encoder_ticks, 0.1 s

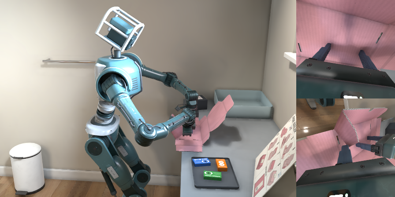R joints 44 39 -60 103 83 -65 45, 416 -47 845, -4 64 -76, -4 76 65, 0. L joints 65 29 -84 96 67 -86 65, 447 97 815, 2 0 -100, 1 100 0, 89. Torso joints 389. Base. Camera 389 -1756 1599, -10 95 -31, 99 11 0
2543,2490,1370,3221,2995,1309,2561,0,2790,2380,1098,3135,2812,1071,2791,89,389,0,0,2048

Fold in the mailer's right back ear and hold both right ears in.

2551,2527,1387,3185,3002,1296,2545,0,2777,2379,1087,3123,2803,1085,2784,89,388,0,0,2048
